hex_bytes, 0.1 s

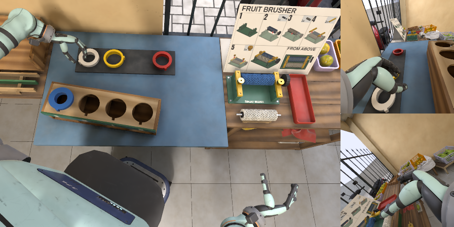R 360 643 4, 30 6 95, 95 5 -30, 81, tips 13 -10 103, 18 89 104, 3 89 105. L -320 759 474, 30 81 -50, -86 1 -51, 29, tips 13 -19 105, 18 -60 105, 4 -60 106. Base. Camera 896, 6 95 31, 100 -6 0

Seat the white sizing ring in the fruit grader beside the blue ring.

80080080080080080000080080080080080080080080080076479A80F88381C73CA4C800800800800800800800800800800800800
